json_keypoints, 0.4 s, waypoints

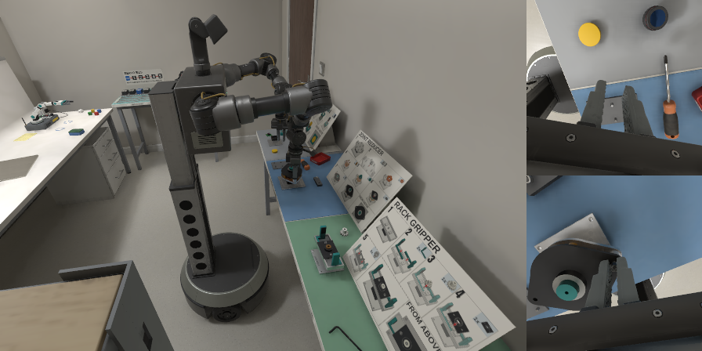R 424 -70 91, 0 0 -100, -21 -98 0, 9. L 419 286 116, 0 0 -100, 93 -37 0, 22. Base. Camera 167 -1154 818, 8 83 -55, 99 -12 -4
{"right": {"points": [424.1, -70.4, 210.7, 427.5, -56.4, 90.8, 421.4, -84.3, 90.7]}, "left": {"points": [419.1, 286.0, 236.5, 438.8, 278.1, 116.5, 400.1, 293.7, 116.4]}, "base": [0.0, 0.0, 0.000]}

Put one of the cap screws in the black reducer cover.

{"right": {"points": [424.5, -69.9, 210.6, 433.1, -64.8, 90.6, 416.1, -75.7, 90.6]}, "left": {"points": [419.6, 285.9, 236.2, 439.3, 278.1, 116.3, 400.5, 293.7, 116.2]}}
